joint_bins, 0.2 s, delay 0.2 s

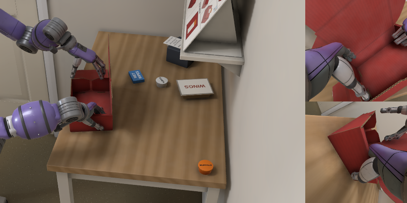R joints 76 27 -41 72 79 -62 -99, 643 -91 805, 58 12 -81, -25 97 -4, 12, tips 15 42 124, 20 69 125, 4 68 124, -13 67 122. L joints 68 19 -34 112 12 -103 42, 556 103 887, 2 0 -100, -99 -10 -2, 96, tips 15 10 124, 21 -104 125, 4 -104 125, -12 -105 122. Torso joints 378. Base. Camera 897 -1270 1892, -5 78 -63, 99 9 4

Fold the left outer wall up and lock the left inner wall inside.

136 132 127 139 128 112 154 135 128 130 128 129 127 128 128 127 128 128 128 128 96 154 140 162 125 161 129 255 128 128 128 128 128 128 128 128 128 128 128 128 128 128 128 128
